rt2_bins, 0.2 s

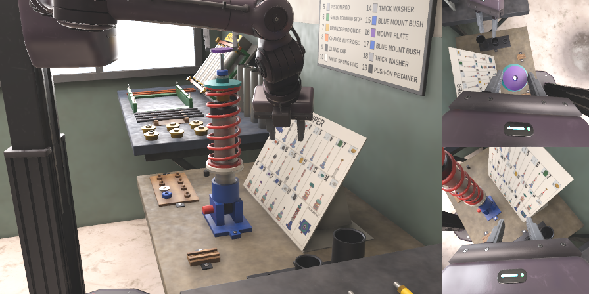R 543 -316 301, 15 57 -81, 97 -25 0, 47. L 414 -126 467, 0 -50 -87, -100 0 -1, 53. Base. Camera 409 -1225 575, 0 95 -31, 100 -1 -3

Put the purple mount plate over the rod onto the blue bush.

0 128 128 128 128 128 128 146 128 128 117 128 130 128 159 128 128 128
